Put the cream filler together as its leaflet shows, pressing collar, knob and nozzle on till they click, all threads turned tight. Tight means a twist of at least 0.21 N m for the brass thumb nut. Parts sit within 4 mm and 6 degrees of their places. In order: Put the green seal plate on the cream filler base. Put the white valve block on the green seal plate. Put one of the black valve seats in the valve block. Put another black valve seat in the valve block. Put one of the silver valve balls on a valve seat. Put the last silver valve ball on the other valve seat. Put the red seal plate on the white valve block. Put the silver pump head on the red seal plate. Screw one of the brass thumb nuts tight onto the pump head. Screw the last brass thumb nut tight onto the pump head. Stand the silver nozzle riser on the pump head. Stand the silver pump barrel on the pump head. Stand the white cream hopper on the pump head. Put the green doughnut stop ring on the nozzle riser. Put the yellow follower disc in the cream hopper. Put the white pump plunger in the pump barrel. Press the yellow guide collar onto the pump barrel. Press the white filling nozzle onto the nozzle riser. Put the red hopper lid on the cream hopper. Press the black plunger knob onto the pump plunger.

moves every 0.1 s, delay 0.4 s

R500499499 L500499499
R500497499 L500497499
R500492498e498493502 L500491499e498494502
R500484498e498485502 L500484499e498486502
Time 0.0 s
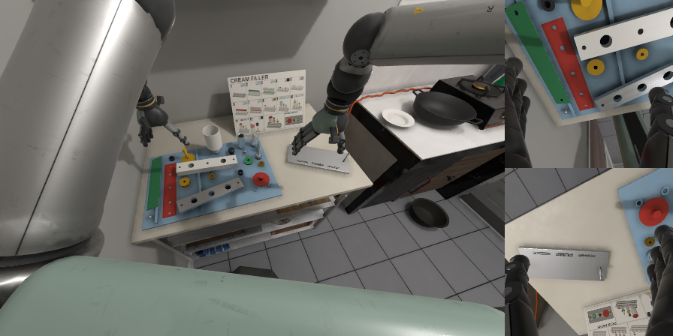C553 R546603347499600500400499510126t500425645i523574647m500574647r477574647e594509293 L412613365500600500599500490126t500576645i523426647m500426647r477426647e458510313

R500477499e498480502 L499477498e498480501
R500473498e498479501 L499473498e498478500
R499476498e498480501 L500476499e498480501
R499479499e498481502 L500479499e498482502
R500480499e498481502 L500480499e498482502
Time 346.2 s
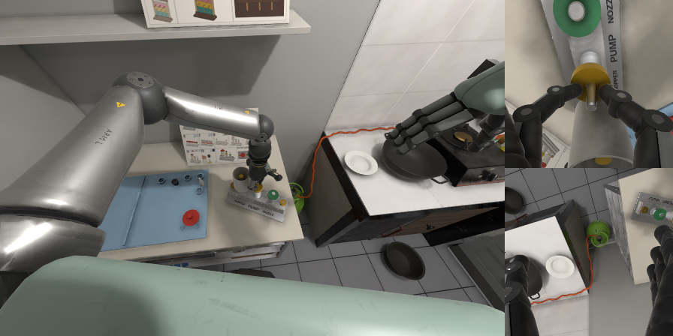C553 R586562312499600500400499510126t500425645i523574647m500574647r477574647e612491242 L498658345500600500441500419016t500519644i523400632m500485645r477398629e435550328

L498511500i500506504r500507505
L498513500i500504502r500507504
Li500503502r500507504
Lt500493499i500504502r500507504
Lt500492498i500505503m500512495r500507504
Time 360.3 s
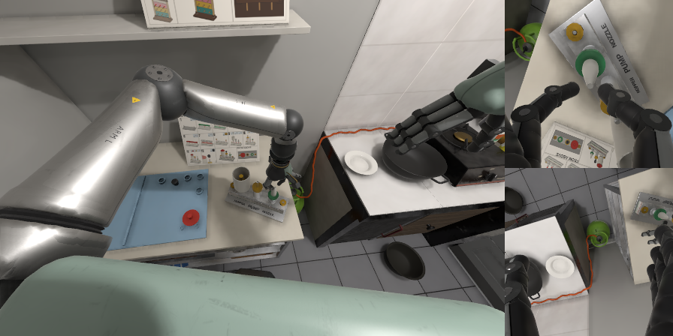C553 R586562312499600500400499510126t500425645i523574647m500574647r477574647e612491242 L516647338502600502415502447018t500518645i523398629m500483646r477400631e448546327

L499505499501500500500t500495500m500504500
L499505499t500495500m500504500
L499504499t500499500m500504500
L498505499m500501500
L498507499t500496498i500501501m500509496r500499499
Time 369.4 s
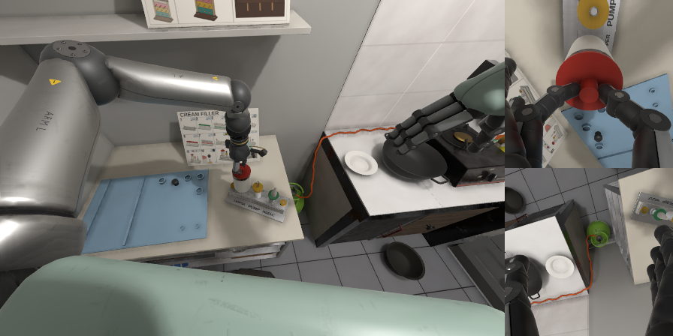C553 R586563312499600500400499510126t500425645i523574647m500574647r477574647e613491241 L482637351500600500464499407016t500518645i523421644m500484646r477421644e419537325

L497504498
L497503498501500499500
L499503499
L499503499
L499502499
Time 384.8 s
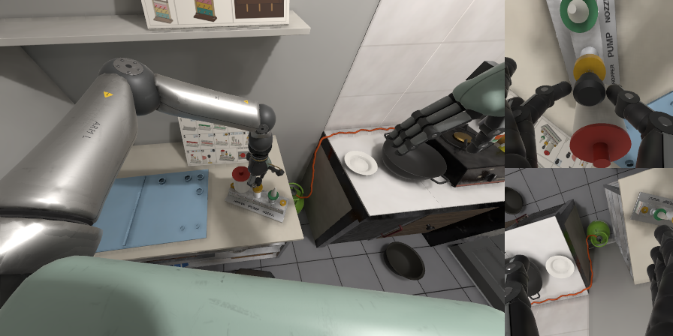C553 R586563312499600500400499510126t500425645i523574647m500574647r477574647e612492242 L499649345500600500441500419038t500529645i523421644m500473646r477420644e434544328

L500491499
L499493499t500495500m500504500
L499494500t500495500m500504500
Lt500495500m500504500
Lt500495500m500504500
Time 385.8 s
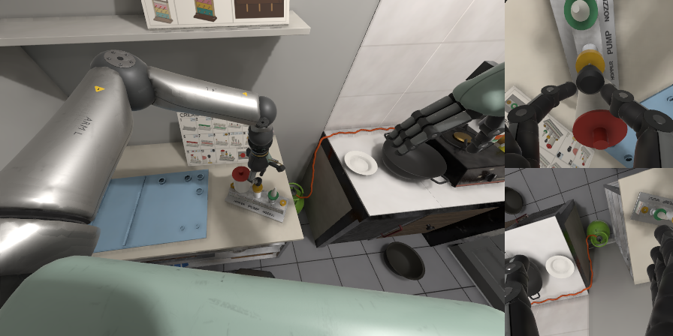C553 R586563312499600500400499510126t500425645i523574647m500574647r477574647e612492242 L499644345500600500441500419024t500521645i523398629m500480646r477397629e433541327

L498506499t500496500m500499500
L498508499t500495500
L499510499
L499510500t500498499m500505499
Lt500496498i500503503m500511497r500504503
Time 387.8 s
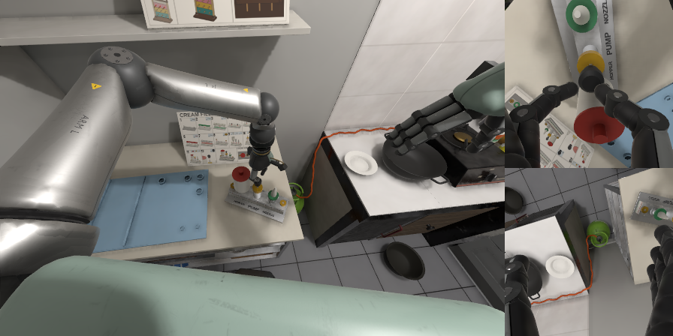C553 R586563312499600500400499510126t500425645i523574647m500574647r477574647e613492241 L500641344500600500441500419017t500515644i523403634m500481646r477402632e434538326

L520483480t500513500m500488500e521483492
L512489487t500510500m500491500e514492495
L505494493
hold
Lt500502500
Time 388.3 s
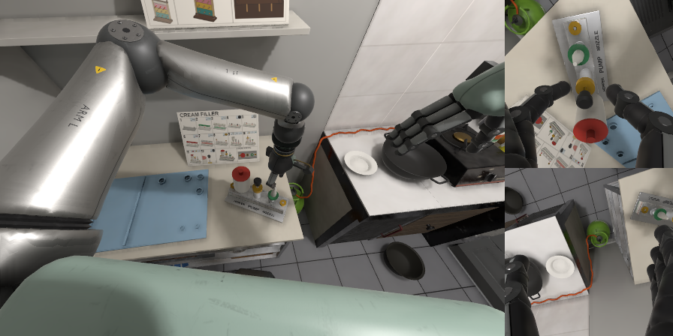C553 R586563312499600500400499510126t500425645i523574647m500574647r477574647e612492242 L516626330500600500441500419041t500529645i523401632m500471647r477397629e446529324

hold
L499499499
hold
hold
hold
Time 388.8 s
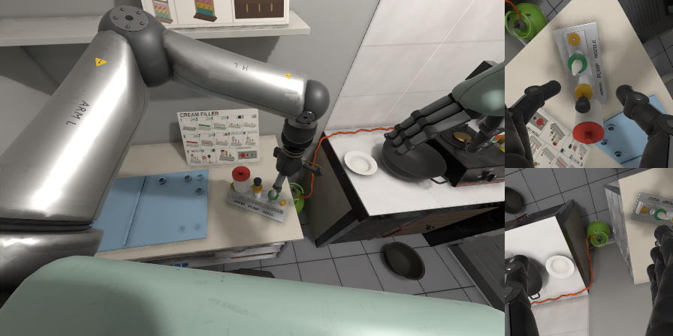C553 R586563312499600500400499510126t500425645i523574647m500574647r477574647e612492242 L520624327500600500441500419059t500539645i523400631m500462647r477397629e450526323

hold
hold
hold
hold
hold
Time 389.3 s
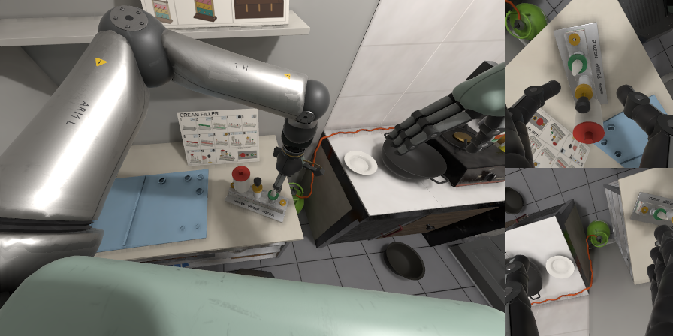C553 R586563312499600500400499510126t500425645i523574647m500574647r477574647e612492242 L520624327500600500441500419060t500539645i523400631m500462647r477397629e450526323

hold
hold
hold
hold
hold
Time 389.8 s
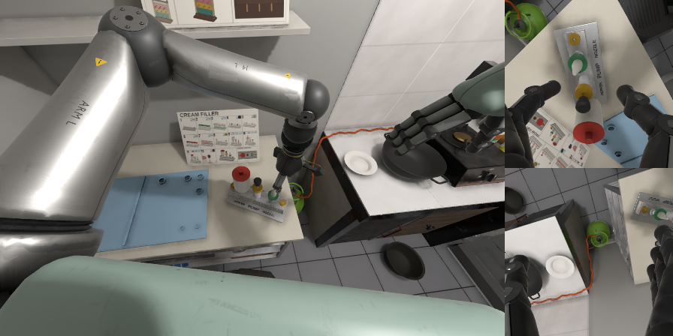C553 R586563312499600500400499510126t500425645i523574647m500574647r477574647e612492242 L520624327500600500441500419060t500539645i523400631m500462647r477397629e450526323

done
